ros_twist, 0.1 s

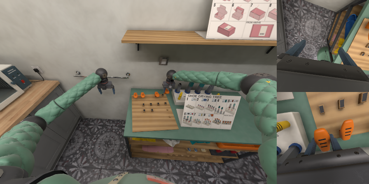R 887 -245 935, 0 0 -100, -12 99 0, 44. L 759 331 1005, 0 0 -100, 6 -100 0, 110. Base. Camera 150 7 1633, 71 4 -70, 6 -100 0

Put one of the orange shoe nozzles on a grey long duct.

right_twist: {linear: {x: -0.050, y: -0.181, z: 0.142}, angular: {x: 0.00, y: 0.00, z: 0.00}}
right_gripper: {position: 0.036}
left_twist: {linear: {x: -0.002, y: -0.005, z: 0.003}, angular: {x: 0.00, y: 0.00, z: 0.00}}
left_gripper: {position: 0.110}
cmd_vel: {linear: {x: 0.000, y: 0.000}, angular: {z: 0.00}}
